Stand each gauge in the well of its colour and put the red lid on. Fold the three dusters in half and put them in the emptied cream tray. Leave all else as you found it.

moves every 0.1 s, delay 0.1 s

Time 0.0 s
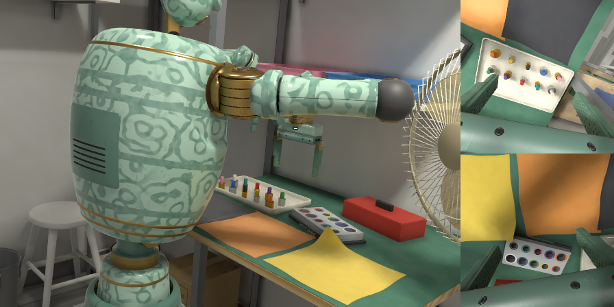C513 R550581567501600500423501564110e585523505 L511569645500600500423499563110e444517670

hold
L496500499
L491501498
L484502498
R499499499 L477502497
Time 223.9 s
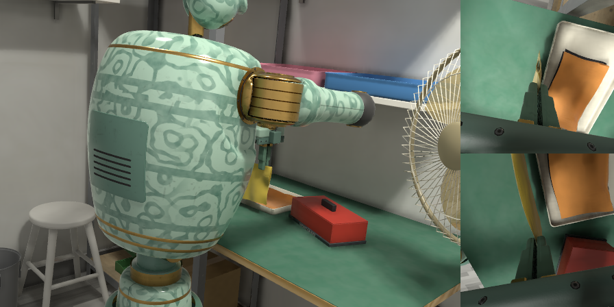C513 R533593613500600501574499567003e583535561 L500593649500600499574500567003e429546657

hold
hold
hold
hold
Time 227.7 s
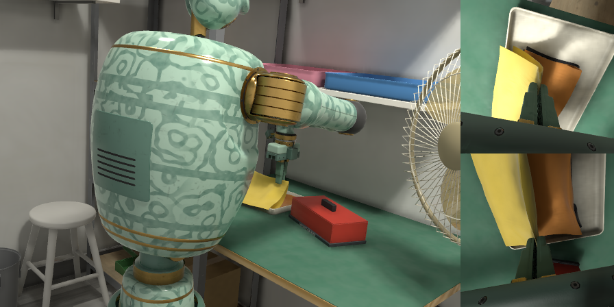C513 R551609631500600500572500569003e578542566 L517609666500600499573501569003e447555652

R511507510 L511507509
R511509509 L511508509
R510510509 L511509509
R509511508 L510511508
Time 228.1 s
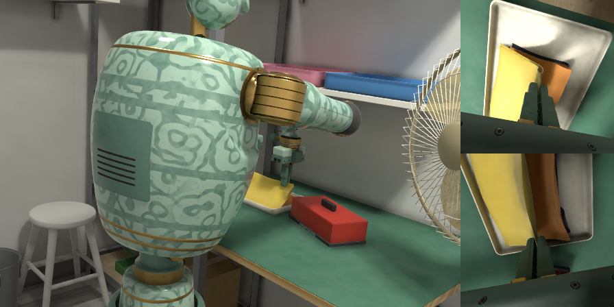C513 R556613635500600500572500570003e575544568 L522613671499600499573501569003e453556650

R509512508 L509512508
R509512507 L509512507
R509512507 L509512506
R507512506501500500500 L508511506
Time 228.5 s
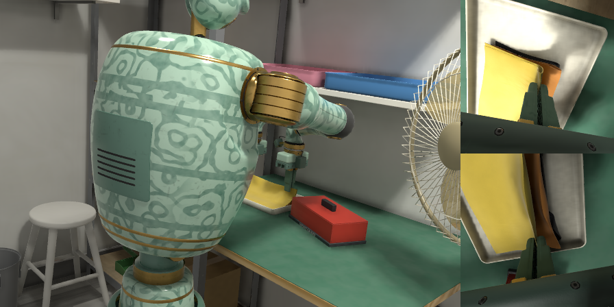C513 R559618639500600500572500570003e571546570 L526618674499600499573501569003e460557647

R505511505 L506510505
R504507504 L504507504
R503505503 L503505502
L501502501
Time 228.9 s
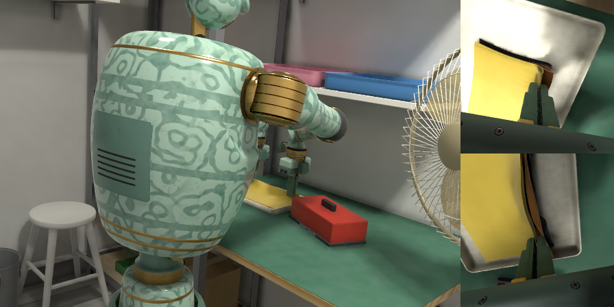C513 R562623641500600501572500570003e568549571 L528622676499600499573501569003e464558645

hold
hold
R501499501500500500507 L501499501500499499507
R502499502500500500517 L503499502500499500517
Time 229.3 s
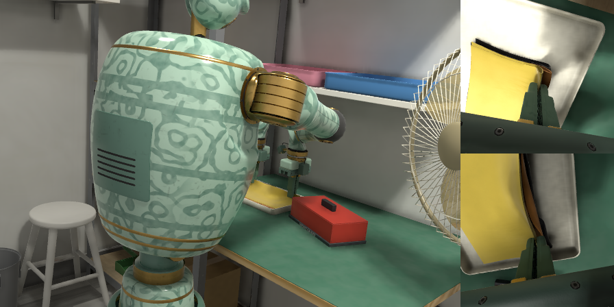C513 R562623641500600501572499570003e568549572 L528623676500600499573501569003e464558645

R503498503 L504498503500500500500
R504498503500500500510 L504498503500500500510
R504497503 L504497503
R504497503500500499504 L504497503501500500504
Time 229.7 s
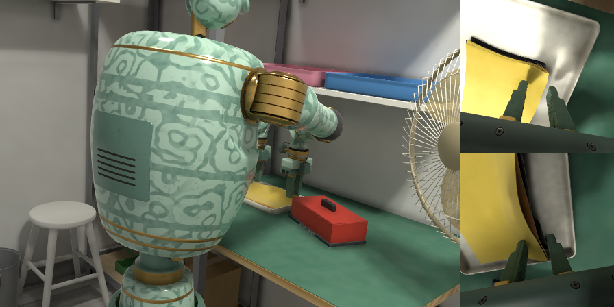C513 R564623642500600500572500570030e566548573 L530622678500600499572501569030e468556643

R503494502 L503494502
R501491501500500500504 L501491501500500500504
R499486499 L499486499
R498484497501500500532 L497484498500500500532
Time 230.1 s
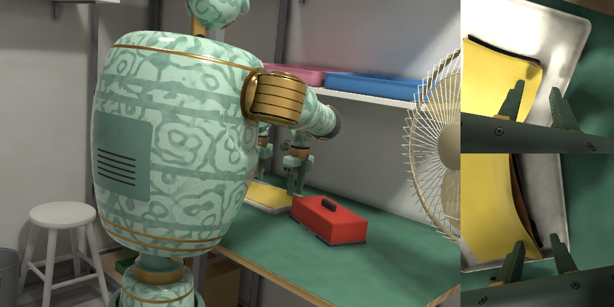C513 R565620643500600500572500569038e567546573 L531620679500600499572501569038e468555644

R496484495 L495484496
R494486494500500500540 L493486494500500500540
R492490494499500500540 L492490493500500500540
R492494494 L492494494
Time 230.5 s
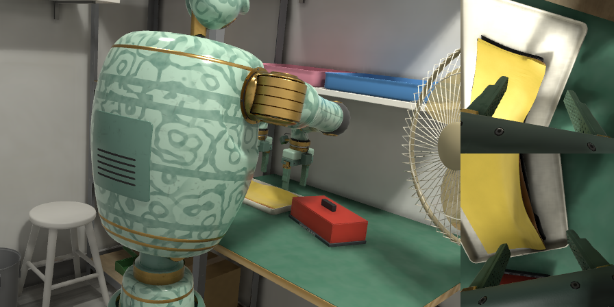C513 R563614642501600501572499569110e571543571 L529613677500600500572500569109e462554647

R496497495 L495497496
hold
R500499499
R499499500
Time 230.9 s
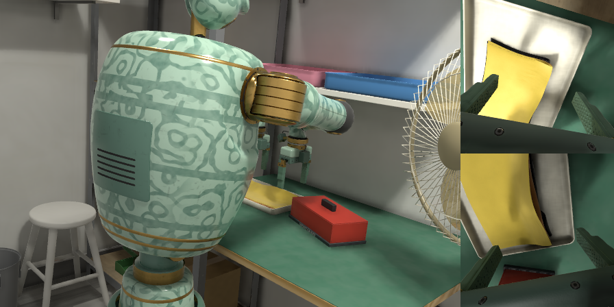C513 R561613640500600501572499569110e573542570 L527612676500600500572500569110e460555648

hold
hold
B497501500
B487503500
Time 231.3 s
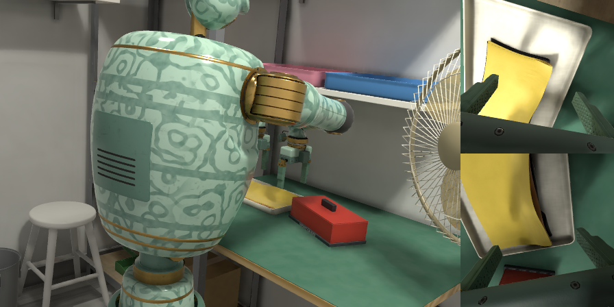C513 R561613640500600500572499569110e572542570 L527612676500600500572500569110e460555647

B474505500
B461507500
B450510499
B443512499
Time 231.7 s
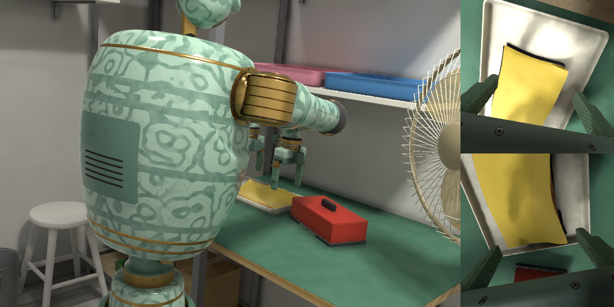C513 R552613632500600500572500569110e561542560 L518613667500600500572501569110e449555637

B440512499
B440512500
B444511500
B452509499
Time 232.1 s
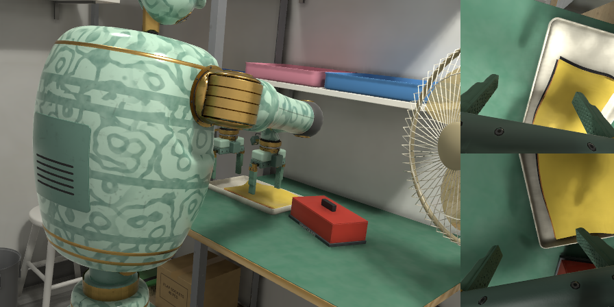C513 R532612614500600501572499569110e541542542 L499612649500600500572500569110e430555620

B462507499
B474505500
B487503500
hold
